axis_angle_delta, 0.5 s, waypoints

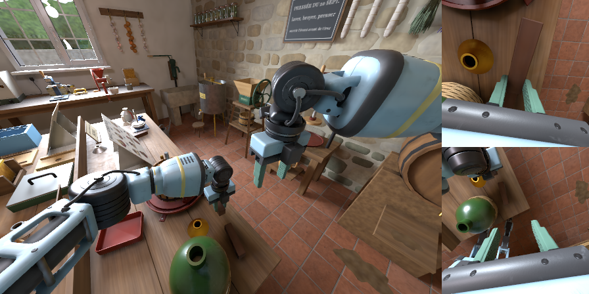R 420 -120 375, 0 0 -100, 40 -92 0, 59. L 533 3 88, 0 0 -100, 48 -88 0, 29. Base. Camera 167 0 636, 83 0 -56, 0 -100 0

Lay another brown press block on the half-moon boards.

right position: 0.4 2.9 -11.5; rotation: 0.72 -0.65 0.24 0.2
left position: 1.7 5.5 10.2; rotation: 0.01 -0.01 -1.00 29.6; gripper: 0.0
base: 0.0 0.0 0.0
